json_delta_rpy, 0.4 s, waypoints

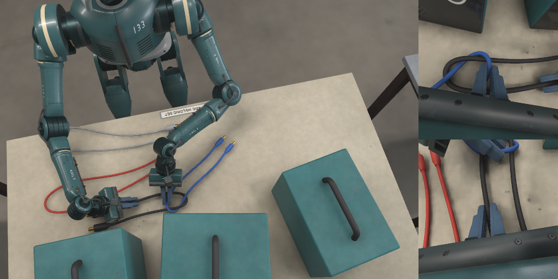R 575 -86 16, -9 70 -71, 99 13 0, 8. L 596 29 23, 69 -16 -71, -23 -97 1, 8. Base. Camera 892 144 1323, -35 6 -93, 20 98 -2

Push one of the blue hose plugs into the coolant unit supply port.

{"right": {"position": {"x": -0.4, "y": 0.1, "z": -0.9}, "rotation": {"roll": -0.1, "pitch": 0.1, "yaw": -0.1}, "grip": 0.00}, "left": {"position": {"x": -2.8, "y": 3.1, "z": 21.9}, "rotation": {"roll": -1.7, "pitch": -3.1, "yaw": -1.4}, "grip": 0.00}, "base": {"forward": -0.2, "left": -0.1, "turn_left": 0.0}}
